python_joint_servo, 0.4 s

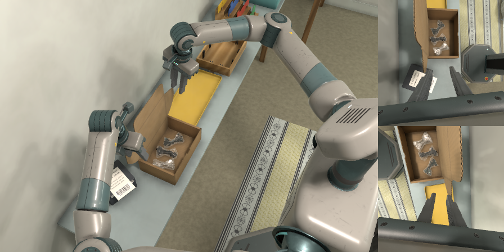R joints 90 44 -79 98 -94 97 -25, 656 -265 241, 11 0 -99, 97 -20 11, 30. L joints 84 27 -71 93 -85 94 -12, 621 57 241, -7 -27 -96, -97 -19 13, 49. Torso joints 706. Camera 177 488 1242, 29 -50 -82, -87 -49 0
right.servo_j([1.569, 0.763, -1.378, 1.704, -1.640, 1.694, -0.436])
right.gripper.move(0.030)
left.servo_j([1.464, 0.467, -1.239, 1.621, -1.478, 1.638, -0.204])
left.gripper.move(0.049)
torso.move(0.706)

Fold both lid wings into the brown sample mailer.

right.servo_j([1.609, 0.608, -1.448, 1.469, -1.652, 1.800, -0.776])
left.servo_j([1.590, 0.249, -1.408, 1.386, -1.583, 1.788, -0.334])
left.gripper.move(0.037)
torso.move(0.712)
